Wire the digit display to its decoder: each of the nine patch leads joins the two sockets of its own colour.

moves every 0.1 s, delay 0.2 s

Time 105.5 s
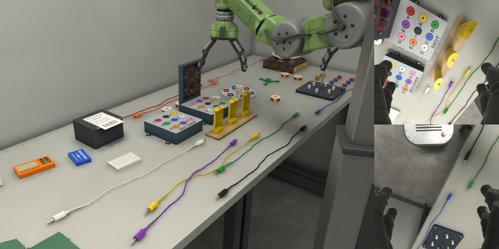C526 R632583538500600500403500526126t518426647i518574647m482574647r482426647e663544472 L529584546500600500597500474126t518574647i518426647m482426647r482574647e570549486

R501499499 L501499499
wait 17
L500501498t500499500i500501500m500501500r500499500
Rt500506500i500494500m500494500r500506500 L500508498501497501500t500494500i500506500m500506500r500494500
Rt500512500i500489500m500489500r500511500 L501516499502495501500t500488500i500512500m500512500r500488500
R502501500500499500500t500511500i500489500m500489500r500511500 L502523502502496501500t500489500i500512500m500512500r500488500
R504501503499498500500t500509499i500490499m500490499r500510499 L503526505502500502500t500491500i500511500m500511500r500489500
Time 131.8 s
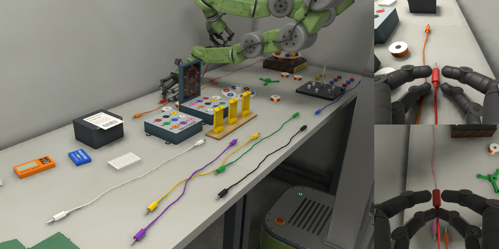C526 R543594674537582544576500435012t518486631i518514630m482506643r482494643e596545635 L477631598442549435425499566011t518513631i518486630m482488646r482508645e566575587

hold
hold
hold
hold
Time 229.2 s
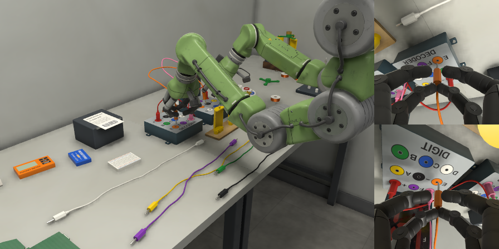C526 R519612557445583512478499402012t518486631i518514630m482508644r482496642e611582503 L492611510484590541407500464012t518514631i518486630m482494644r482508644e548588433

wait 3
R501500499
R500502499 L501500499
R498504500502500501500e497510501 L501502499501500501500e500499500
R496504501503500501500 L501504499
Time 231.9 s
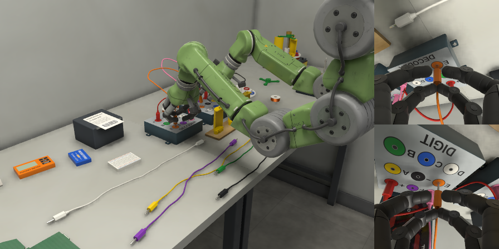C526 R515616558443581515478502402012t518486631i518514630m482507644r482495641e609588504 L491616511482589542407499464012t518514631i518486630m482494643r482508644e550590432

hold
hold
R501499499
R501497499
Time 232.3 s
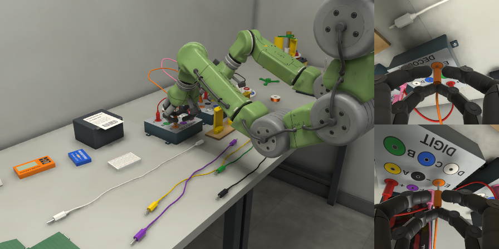C526 R515616558443581515478502402012t518486631i518514630m482507644r482496641e609588504 L491617511482589542407499464012t518514631i518486630m482493643r482506644e550591431

R502497499501500500500
R502497499
R501499499
R499501499
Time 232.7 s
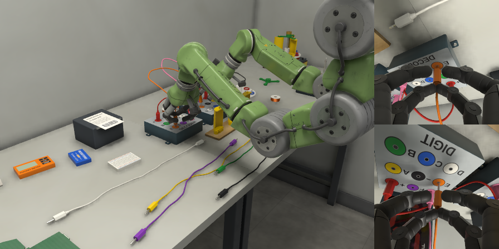C526 R515615558444581515478503403012t518486631i518514630m482507644r482496641e609588503 L491617511482589542407499464012t518514631i518486630m482493643r482506644e550591431

R497503500
R496503500
R498502500
R501502499
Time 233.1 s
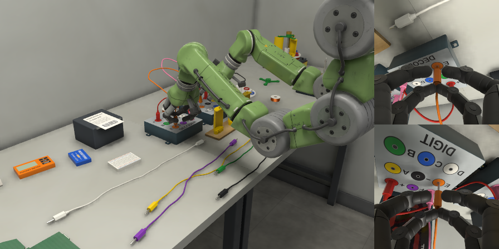C526 R515616558444581515478503402012t518486631i518514630m482507644r482496641e608588503 L491617511482589542407499464012t518514631i518486630m482493643r482506644e550591431

hold
hold
hold
hold
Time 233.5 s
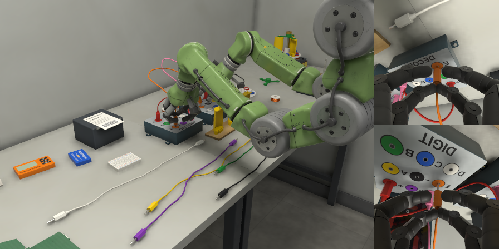C526 R514617558443581515478503402012t518486631i518514630m482507644r482496641e608588503 L491617511482589542407499463012t518514631i518486630m482493643r482506644e550591431

hold
hold
hold
hold
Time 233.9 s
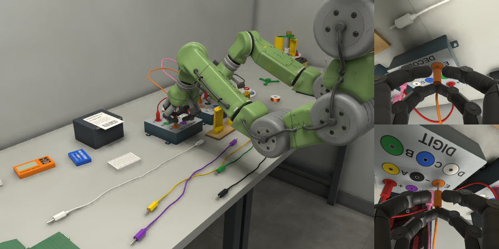C526 R514617558443581515478503402012t518486631i518514630m482507644r482496641e608588503 L491617511482589542407499463012t518514631i518486630m482493643r482506644e550591431

hold
hold
hold
hold
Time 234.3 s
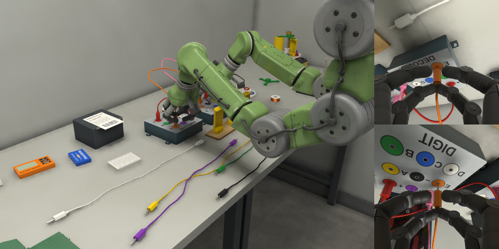C526 R514617558443581515478503403012t518486631i518514630m482507644r482496641e608588503 L491617511482589542407499463012t518514631i518486630m482493643r482506644e550591431

hold
hold
hold
hold
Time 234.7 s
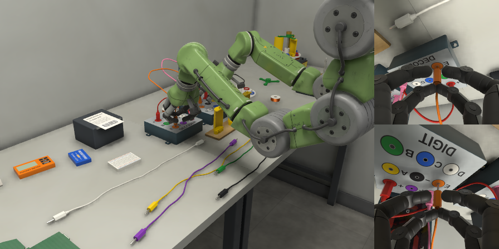C526 R514617558443581515478503403012t518486631i518514630m482507644r482496641e608588503 L491617511482589542407499463012t518514631i518486630m482493643r482506644e550591431

hold
hold
hold
hold
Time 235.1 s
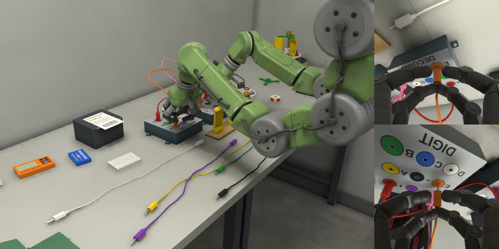C526 R514617558443581515478503403012t518486631i518514630m482507644r482495641e608588503 L491617511482589542407499463012t518514631i518486630m482493643r482506644e550591431

hold
hold
hold
hold
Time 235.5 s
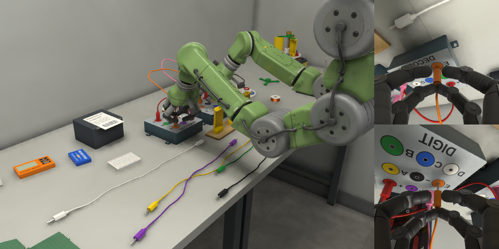C526 R514617558443581515478503403012t518486631i518514630m482507644r482495641e608588503 L491617511482589542407499463012t518514631i518486630m482493643r482506644e550591431

hold
hold
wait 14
R503501499
R506501497
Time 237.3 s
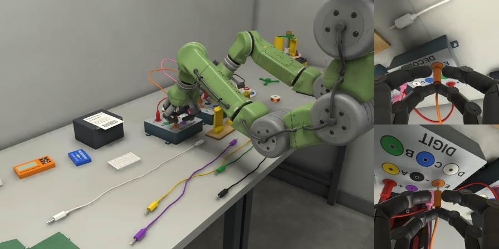C526 R514617558443581515478503402012t518486631i518514630m482507644r482495642e608588503 L491617511482589542407499463012t518514631i518486630m482493643r482506644e550591431

R507503496
R507505497
R505505498
hold
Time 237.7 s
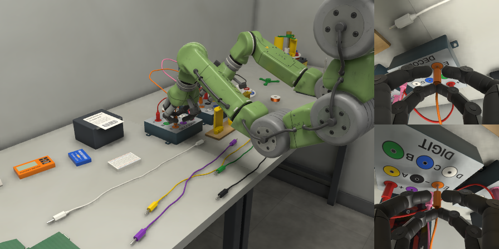C526 R516617557443581516478503403012t518486631i518514630m482507644r482495642e610589502 L491617511482589542407499463012t518514631i518486630m482493643r482506644e550591431

hold
R500506499498500493500 L500503500
R500507499497500488500 L500506500
R500506499 L501508500
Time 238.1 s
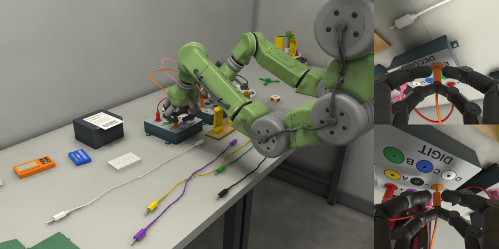C526 R517617557443581516478503403012t518486631i518514630m482507644r482495642e611589502 L491617511482589542407499463012t518514631i518486630m482493643r482506644e550591431

R502509499499500496500 L501508499
R503512498 L503510498
R503514498 L503512499
R503516499 L503514499m500511496
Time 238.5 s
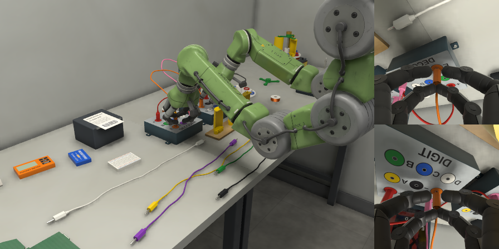C526 R517619556451586514478503402012t518486631i518514630m482506643r482495641e607587504 L491619511482589542407498463012t518514631i518486630m482493643r482505643e551591431

R503519499499501498500 L503516499m500517494
R504521498 L503518499m500517493
R504523498 L504520498m500518493
R504525498 L504521498m500518491
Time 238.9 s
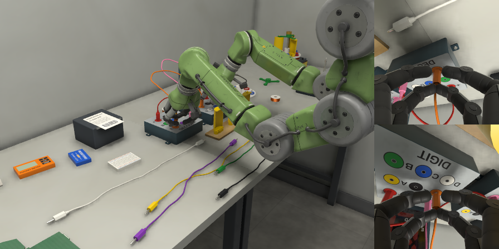C526 R517619556450585515478504403012t518486631i518514630m482505642r482494641e608588503 L492620510481588544407498463012t518514631i518486630m482495643r482506642e551592430

R504524497 L504523497m500519490
R504524497 L504524497
R504523498 L503522498
R502517499 L500513502m500504499
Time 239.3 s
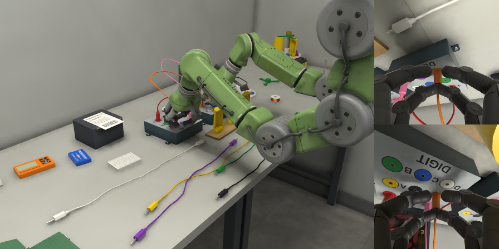C526 R518621556449585516478504403012t518486631i518514630m482504641r482493641e609588502 L492620510480587545407497463012t518514631i518486630m482497642r482507642e552593429

R501511500 L497505505
R499505502 L495496507
R499499502 L495484507
R500499501 L497485507
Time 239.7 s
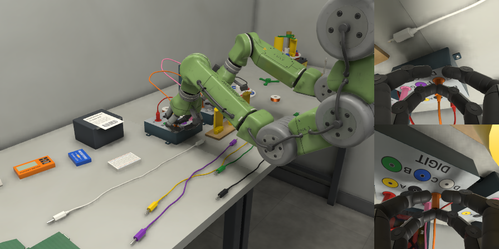C526 R517620556450586515478504403012t518486631i518514630m482504641r482493641e608588503 L492623509483589542407499463012t518514631i518486630m482493644r482504642e552593429

hold
hold
hold
R501501500
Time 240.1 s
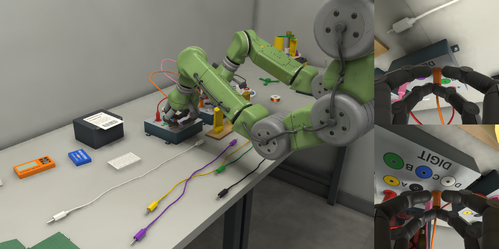C526 R517620557452587514478503403012t518486631i518514630m482505642r482494642e607587504 L491620511483589541407499463012t518514631i518486630m482490645r482501641e550592431

Lm500493502r500511506
Lr500515506
hold
Lr500522506
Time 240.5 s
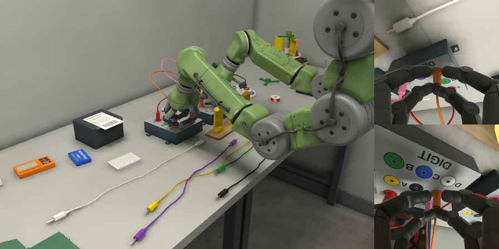C526 R517620556452587514478503403012t518486631i518514630m482505642r482494642e607587504 L491620510483589541407499463012t518514631i518486630m482489645r482501641e550591431

Lm500499500r500525507
Lr500525507
Lr500525506
Lr500525506
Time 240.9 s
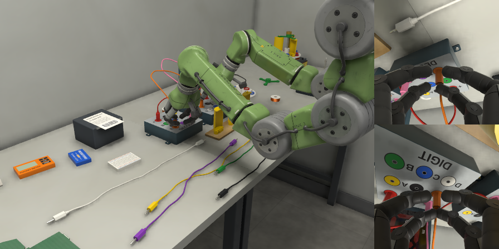C526 R517620556452587514478503403012t518486631i518514630m482505643r482494642e607587504 L492619511483589542407499464012t518514631i518486630m482484647r482507643e551591431

Lr500525506
Lr500525506
Lr500525506
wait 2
Rm500509503r500490504
Rm500511504r500490505
hold
Rm500507503r500495502 Lr500525506
